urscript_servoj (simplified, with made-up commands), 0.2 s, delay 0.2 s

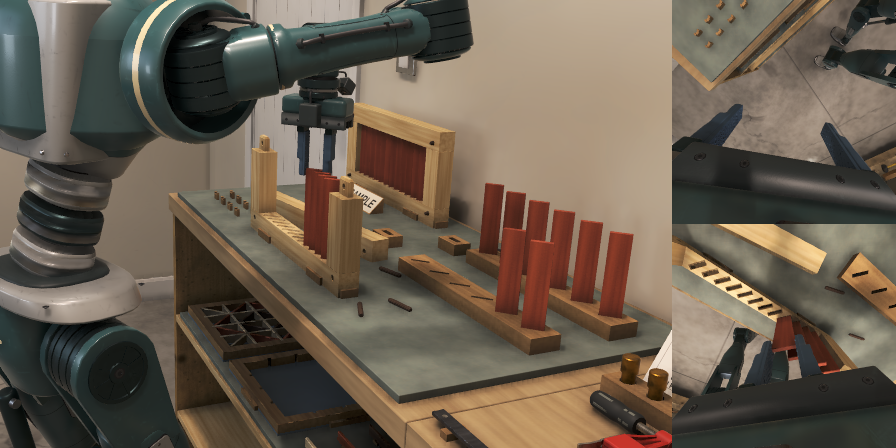R joints 104 34 -103 114 -81 81 55, 392 -102 188, -1 0 -100, 38 -93 0, 31. L joints 126 84 -107 123 -76 104 -34, 330 363 272, 0 0 -100, -96 -27 0, 110. Torso joints 462. Base. Camera -611 -1037 484, 72 64 -27, 67 -74 4
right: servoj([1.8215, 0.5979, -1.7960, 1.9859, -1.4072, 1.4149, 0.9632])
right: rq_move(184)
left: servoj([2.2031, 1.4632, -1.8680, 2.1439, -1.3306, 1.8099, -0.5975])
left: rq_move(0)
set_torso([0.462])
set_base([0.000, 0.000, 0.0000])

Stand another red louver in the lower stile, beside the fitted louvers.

right: servoj([1.8204, 0.5975, -1.7974, 1.9872, -1.4098, 1.4133, 0.9646])
right: rq_move(148)
